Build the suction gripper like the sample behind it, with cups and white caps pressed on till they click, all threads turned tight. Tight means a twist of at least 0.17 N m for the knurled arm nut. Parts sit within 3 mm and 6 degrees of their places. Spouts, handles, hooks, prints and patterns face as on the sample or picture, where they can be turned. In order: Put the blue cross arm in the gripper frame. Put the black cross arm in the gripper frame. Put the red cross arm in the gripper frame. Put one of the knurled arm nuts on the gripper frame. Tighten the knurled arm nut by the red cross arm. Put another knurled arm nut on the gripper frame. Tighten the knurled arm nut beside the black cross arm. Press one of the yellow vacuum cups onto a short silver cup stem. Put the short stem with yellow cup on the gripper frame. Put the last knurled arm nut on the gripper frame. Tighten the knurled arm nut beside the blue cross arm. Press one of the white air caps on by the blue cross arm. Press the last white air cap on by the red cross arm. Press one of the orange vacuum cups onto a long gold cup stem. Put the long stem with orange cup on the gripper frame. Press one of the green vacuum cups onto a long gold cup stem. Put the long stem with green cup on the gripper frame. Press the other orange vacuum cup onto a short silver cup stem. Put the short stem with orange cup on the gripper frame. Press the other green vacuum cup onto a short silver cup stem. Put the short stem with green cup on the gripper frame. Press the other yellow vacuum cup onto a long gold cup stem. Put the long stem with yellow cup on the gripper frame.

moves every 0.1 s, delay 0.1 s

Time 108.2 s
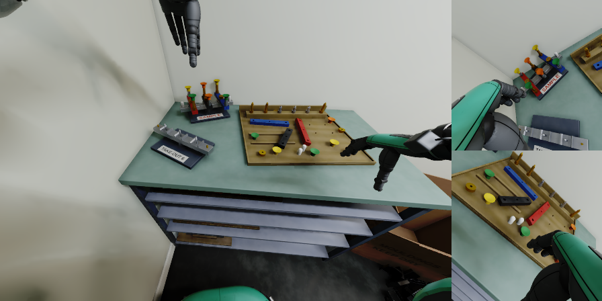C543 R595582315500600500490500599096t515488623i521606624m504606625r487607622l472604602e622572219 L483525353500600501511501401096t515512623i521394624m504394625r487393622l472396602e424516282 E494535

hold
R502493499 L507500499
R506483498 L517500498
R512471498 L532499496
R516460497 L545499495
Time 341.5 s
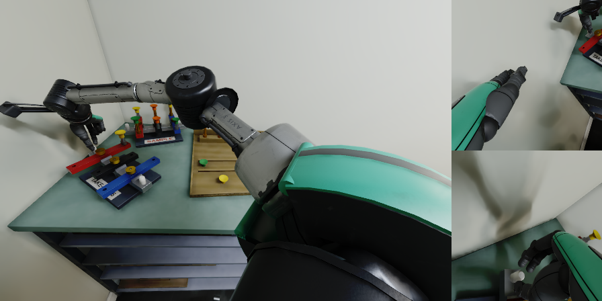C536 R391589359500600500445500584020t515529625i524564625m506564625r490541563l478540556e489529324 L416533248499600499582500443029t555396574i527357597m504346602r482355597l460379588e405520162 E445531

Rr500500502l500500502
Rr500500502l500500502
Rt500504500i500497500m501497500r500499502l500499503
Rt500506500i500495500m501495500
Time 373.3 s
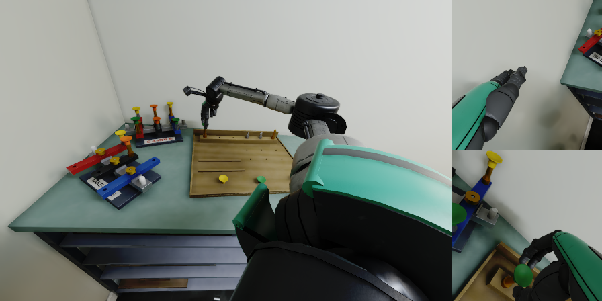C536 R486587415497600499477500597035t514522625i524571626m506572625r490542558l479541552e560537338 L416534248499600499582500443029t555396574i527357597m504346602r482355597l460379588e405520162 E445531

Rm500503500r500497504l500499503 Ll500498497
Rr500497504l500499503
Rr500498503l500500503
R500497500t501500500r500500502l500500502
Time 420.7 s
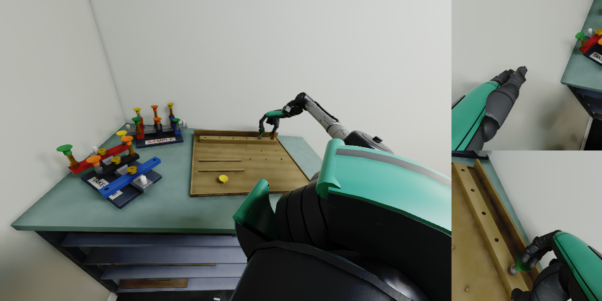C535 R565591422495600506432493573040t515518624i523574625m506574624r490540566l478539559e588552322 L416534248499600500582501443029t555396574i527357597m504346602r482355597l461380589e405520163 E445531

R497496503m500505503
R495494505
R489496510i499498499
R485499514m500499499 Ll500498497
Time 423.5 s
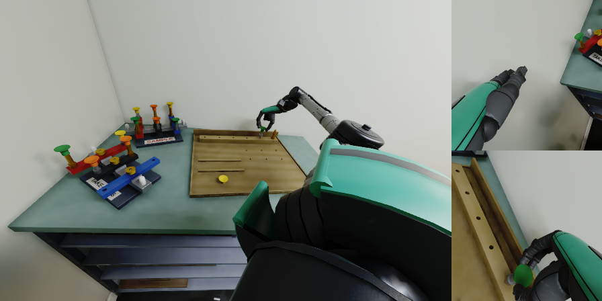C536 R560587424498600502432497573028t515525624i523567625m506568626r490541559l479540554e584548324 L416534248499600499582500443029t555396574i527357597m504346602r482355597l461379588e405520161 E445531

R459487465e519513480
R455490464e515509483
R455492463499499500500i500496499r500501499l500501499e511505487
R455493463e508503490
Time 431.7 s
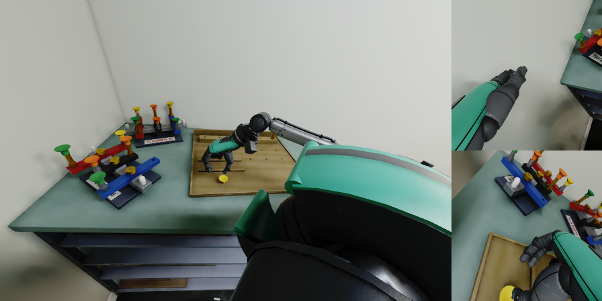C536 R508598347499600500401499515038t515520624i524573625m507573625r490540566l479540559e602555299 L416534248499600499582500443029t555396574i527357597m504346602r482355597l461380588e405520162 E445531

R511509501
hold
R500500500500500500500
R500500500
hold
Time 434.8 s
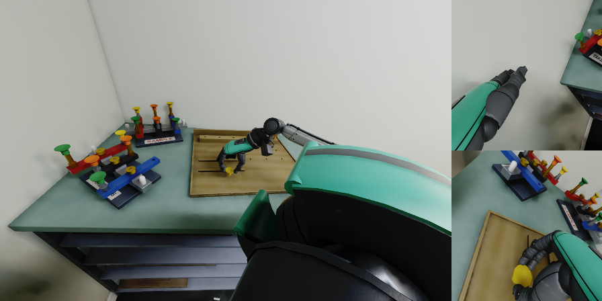C536 R520599357497600501403497524028t515525624i524567626m506568625r490541558l478541553e604557294 L416534248499600499582500443029t555396574i527357597m504346602r482355597l461380588e405520162 E445531

R534488541500515499500
R534489541500515499500
R534489540500515499500e498499506
R533489540500515500500e497500508
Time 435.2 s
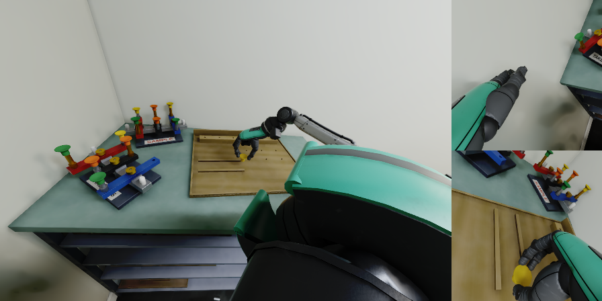C536 R534594374498600500410498544028t515524625i524567626m506568625r490542557l478542552e603556295 L416534248499600499582500443029t555396574i527357597m504346602r482355597l461380588e405520162 E445531

R533489541501515500500e496499510
R534489541501515499500
R534489540500515499500
R534489540500515499500
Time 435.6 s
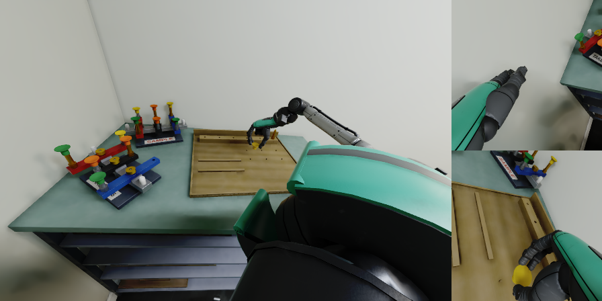C536 R548589390498600501422498563028t514524625i524567626m506568625r490542557l478542552e601554301 L416534248499600499582501443029t555396574i527357597m504346602r482355597l461379588e405520162 E445531

R534490541501515499500
R534490542501515499500e490494520
R534491542501515499500e488494522
R534490541500515499500e485492524
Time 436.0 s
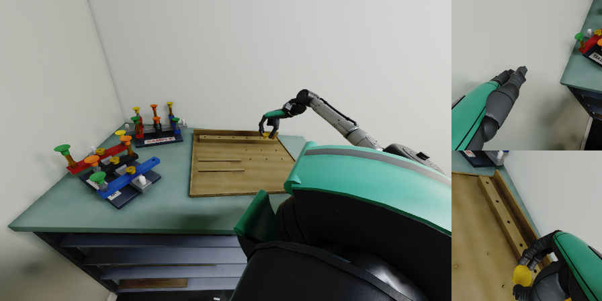C536 R563585408498600501437498578028t514524625i524567626m506568625r490542557l478542552e597551309 L416534248499600499582500443029t555396574i527357597m504346602r482355597l461379588e405520162 E445531

R534491541500515498500e482490526
R534492541501515498500
R530494536501513499500
R523496528501510499500
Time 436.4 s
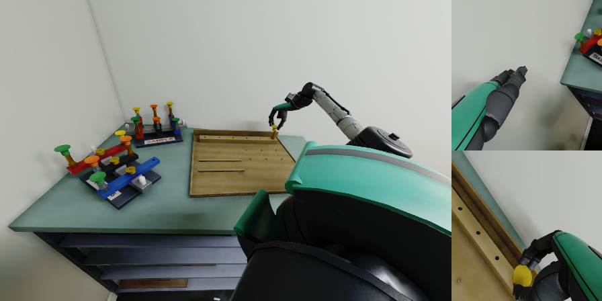C536 R576582424499600500455499589028t514524625i524567626m506568625r490542557l478542552e588546320 L416534248499600499582500443029t555396574i527357597m504346602r482355597l461379588e405520162 E445531

R514499518501507499500
R506500508t500510497i500496499r500501500
hold
R500499500
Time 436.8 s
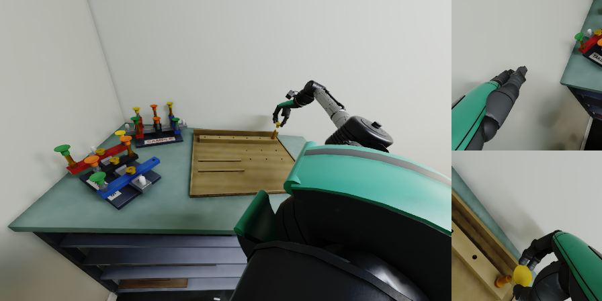C536 R580582428499600501460499592028t514525625i524567626m506568626r490542557l478542552e584545324 L416534248499600499582500443029t555396574i527357597m504346602r482355597l461379588e405520162 E445531

Ll500501500
R499501500
R498503500 Ll500498497
R497504500 Ll499496495
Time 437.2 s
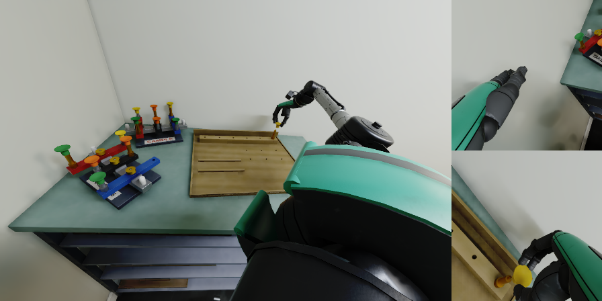C536 R580583428500600501460499592028t514525624i524567626m506568626r490543557l478542552e585545324 L416534248499600499582500443029t555396574i527357597m504346602r482355597l461382591e405520162 E445531

R497505500
R498505499
R499505499
R500506500
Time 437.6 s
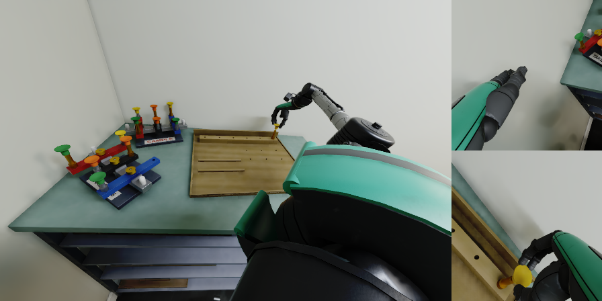C536 R579585428500600501460499592028t514525624i524567626m506568626r490543557l478542552e585545324 L416534248499600499582500443029t555396574i527357597m504346602r482355597l461380589e405520162 E445531

R500506500
R500505500
R500504500
R500503500
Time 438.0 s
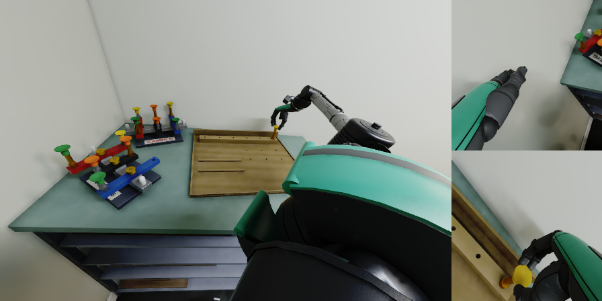C536 R579587428500600501460499592028t514525624i524567626m506568626r490543557l478542552e585546323 L416534248499600499582500443029t555396574i527357597m504346602r482355597l461380588e405520162 E445531

hold
hold
hold
R501500500t501506499i499497499m500497499
Rt500501500i500499500m500499500
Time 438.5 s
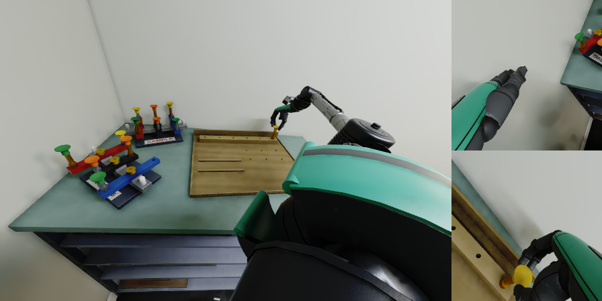C536 R579587428500600501460499592028t514524624i524567625m506568625r490543557l478542552e585546324 L416534248499600499582500443029t555396574i527357597m504346602r482355597l461379588e405520162 E445531

Rt500499500i500501500m500501500
R500500500t500499500i500502500m500502500
Rt500498500i500503500m500503500
Rt500498500i500503500m500503500
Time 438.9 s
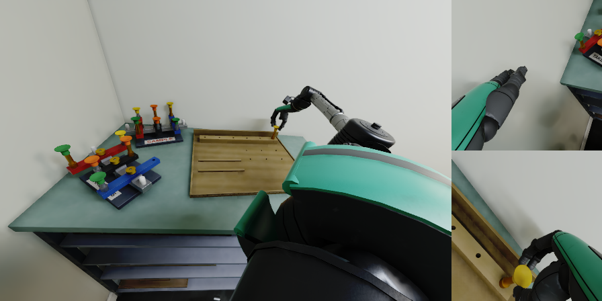C536 R579587428500600501460499592032t514522625i524568625m506570626r490543557l478542552e585546323 L416534248499600499582500443029t555396574i527357597m504346602r482355597l460379588e405520162 E445531

Rt500494500i500507500m500506500r500500502l500500501
Rt501496500r500498503
Rt501498500r500499503l501497504
R500498499m500501500r500497504l500499503
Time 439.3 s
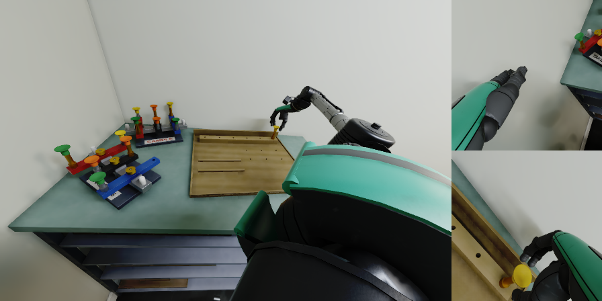C536 R579587428500600501460499592042t514518625i524575626m506575626r490541560l478541553e585546323 L416534248499600499582500443029t555396574i527357597m504346602r482355597l460379588e405520162 E445531

R500495500r500498504
R501492499l501499503
R502491494r500500502l501498503 Ll500501501
R505493489r500500502l501499503 Ll500498497
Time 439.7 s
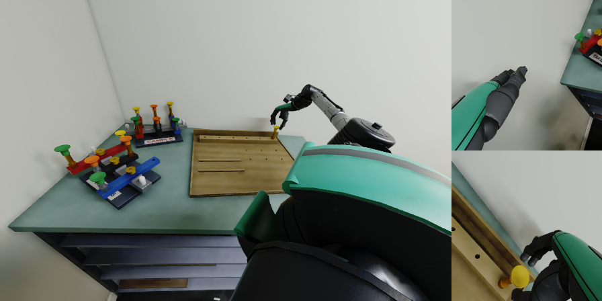C536 R579585427500600501460499592042t515518625i524575625m506576626r490539564l479539558e586546323 L416534248499600499582500443029t555396574i527357597m504346602r482355597l461380588e405520162 E445531

R507497484501500501500r500501501
R508500482r500501501
R505502487l500500501
R502505495
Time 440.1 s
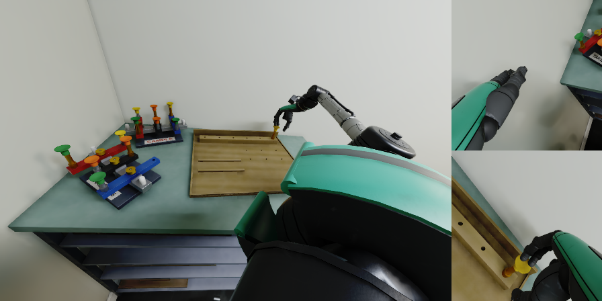C536 R582584421499600503460497592042t515518625i524575625m506576626r490540566l479539559e592547316 L416534248499600499582500443029t555396574i527357597m504346602r482355597l461379588e405520162 E445531

R500510500
R501515502
R502519501
R503522501i500502501
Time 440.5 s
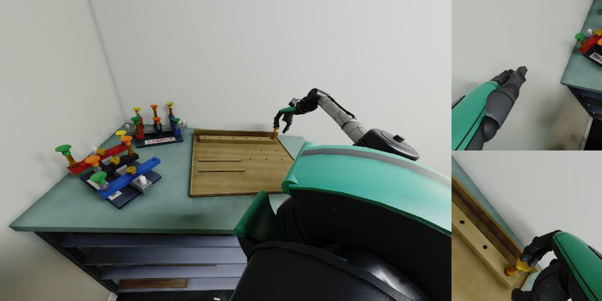C536 R582586423498600505460494592040t515518625i524573625m506573624r490540566l479539560e593548317 L416534248499600500582501443029t555396574i527357597m504346602r482355597l461379588e405520163 E445531

R504523501
Rm501503502
Ri500503501
Rm501504503
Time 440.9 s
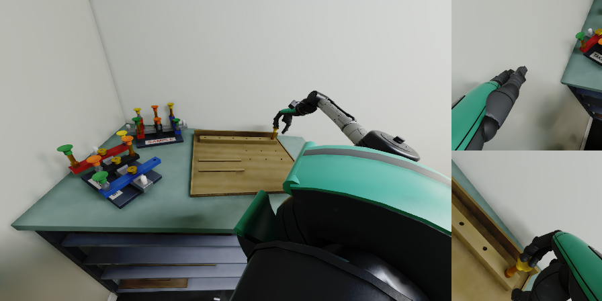C535 R582586423497600507460492591040t515518625i524573625m506573624r490540566l479539560e593549317 L416534248499600500582501443029t555396574i527357597m504346602r482355597l461379588e405521163 E445531

R504520501i499504502
R502511501m502505503
R500500501
R498496503i500504501m502504503
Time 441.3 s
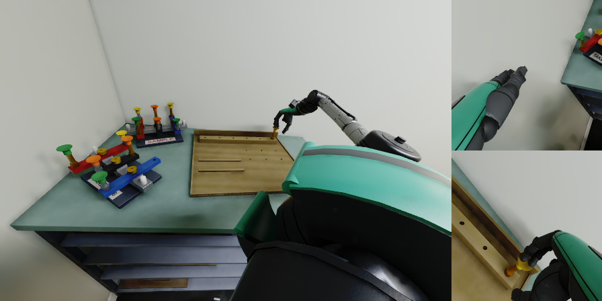C536 R582585422498600505460495592042t515518625i523576626m507576625r490540566l479539560e593548316 L416534248499600500582501443029t555396574i527357597m504346602r482355597l461379588e405520162 E445531

R497495506
R494496513i501499499
R492498520i500497499m499500500
R494503515m499497498
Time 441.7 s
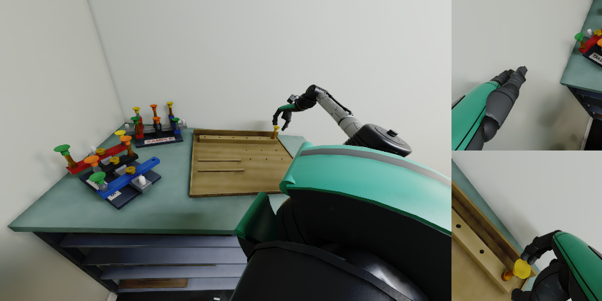C536 R579584427499600502460497592044t515518625i524576626m508579628r490540566l479539560e587546322 L416534248499600500582501443029t555396574i527357597m504346602r482355597l461379588e405520162 E445531

R498509505 Ll500501501
R501509499 Ll499498497
R501506499
hold
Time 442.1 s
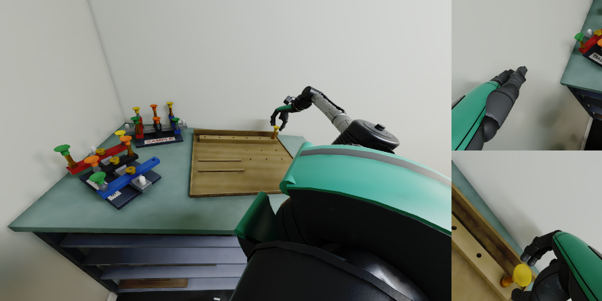C536 R579587428499600502460497592042t515518625i523575626m507576626r490540566l479539560e586546322 L416534248499600499582501443029t555396574i527357597m504346602r482355597l461380589e405520162 E445531

R500501500
hold
hold
Rt500503500i500497500m499496500
Rt500508500i500491500m499491500
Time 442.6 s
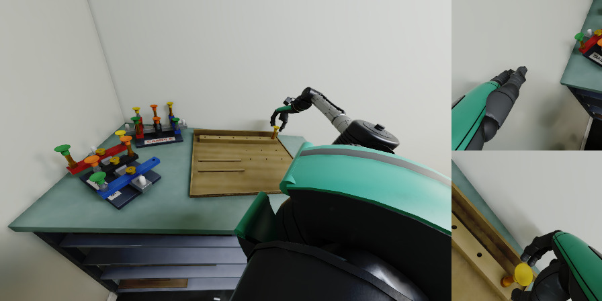C536 R579588428499600502460497592042t515519625i523575626m507575626r490540566l479539560e586546322 L416534248499600499582500443029t555396574i527357597m504346602r482355597l460379588e405520162 E445531

Rt500512500i500488500m500487500
Rt500512500i500487500m500487500
Rt500501499i500499499m500499499
Rt501507498i499499499m500499498r500500499l500500499
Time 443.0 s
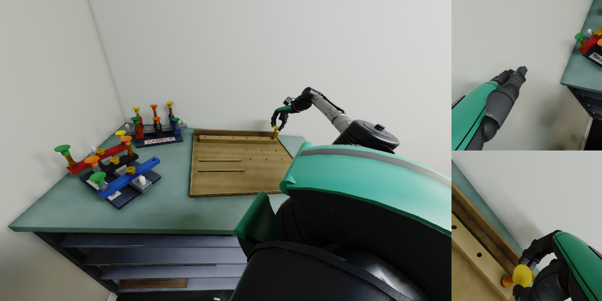C536 R579588428499600502460497592027t514523626i524565626m506566627r490540566l479539560e586546322 L416534248499600499582500443029t555396574i527357597m504346602r482355597l460379588e405520162 E445531

Rt502512496i499499498m500498497r500500497l501500497
Rt502511497
Rt501510498i500495499m500494498r500500497
Rt500508498i499494499r500500497l501500497
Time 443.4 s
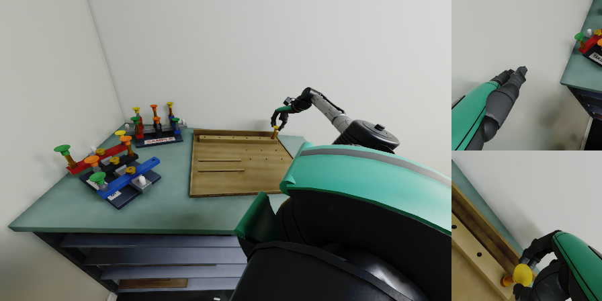C536 R579588428499600502460498592027t515526624i524568625m506568625r490540563l479539557e586546322 L416534248499600499582500443029t555396574i527357597m504346602r482355597l460379588e405520162 E445531

Ll500501501
Rt500509498r500500497 Ll500498497
Rm500495499r500500497l500500498
R500498500
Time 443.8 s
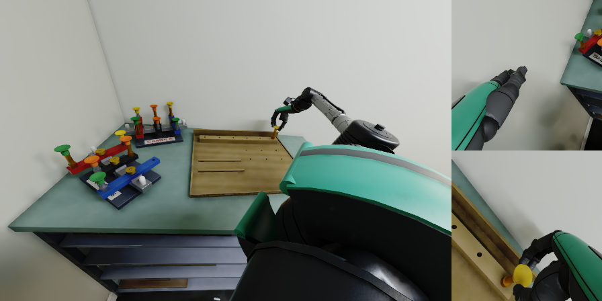C536 R579588428499600502460497592027t515525624i523567625m506567625r491540560l480539554e586546322 L416534248499600499582500443029t555396574i527357597m504346602r482355597l461380589e405520162 E445531

R500489500
R497479498r499501498l500501499
R482478490e508502493
R467483480e515506485
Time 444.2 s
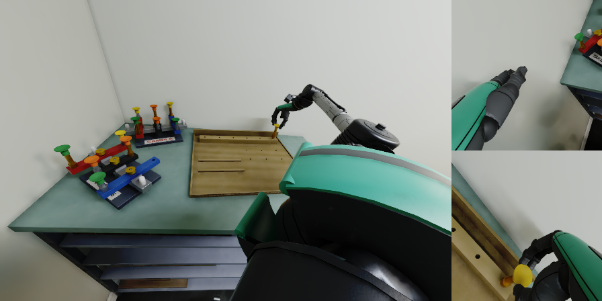C536 R578582427499600502460497592027t515525624i523567625m506567626r490540558l479540553e588546321 L416534248499600499582500443029t555396574i527357597m504346602r482355597l461379588e405520162 E445531

R457488474t501510498r500501499l500501499
R454491472
R452493472499500500500
R452494472r500502499l500501499
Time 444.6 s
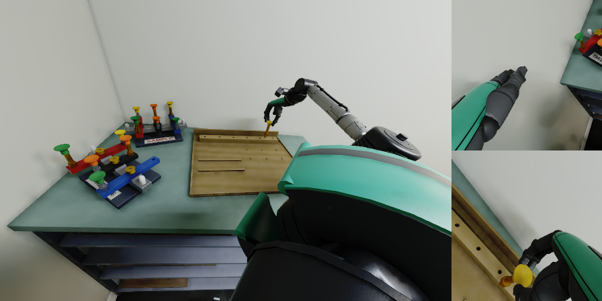C536 R561577417499600503460497592027t515525624i523567625m506567626r490541557l478541552e594546314 L417533247499600499582500443029t555396574i527357597m504346602r482355597l461379588e405520162 E445531

R452495473e504500495
R453494473e502502497
R453494473e500500500
R453495472e497499504
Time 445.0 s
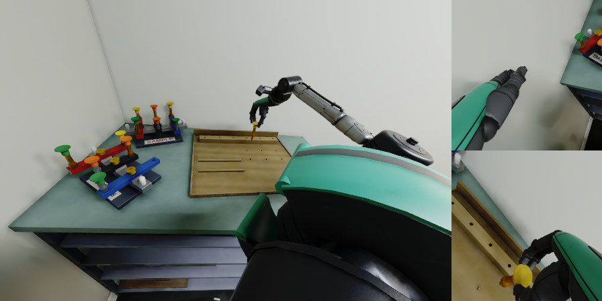C536 R540575405500600503461497592027t515525624i523567625m506567626r490543556l478542551e595547313 L416534248499600499582500443029t555396574i527357597m504346602r482355597l461379588e405520162 E445531

R452494472
R453495472499500500500
R453495473
R453495473 Ll500501501
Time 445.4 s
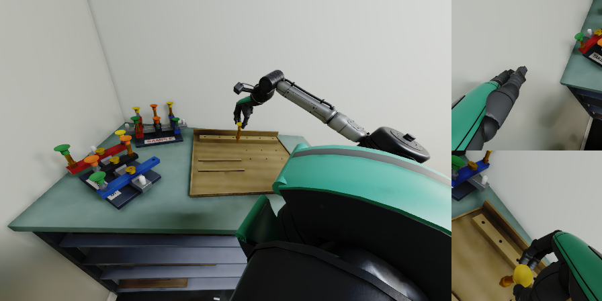C536 R521573394500600502461498592027t515525624i523567625m506567626r490543556l478542551e592545316 L416533248499600499582500443029t555396574i527357597m504346602r482355597l461379588e405520162 E445531

R452495473499499500500 Ll499498497
R452495473
R453496473499500500500
R453495473499500500500
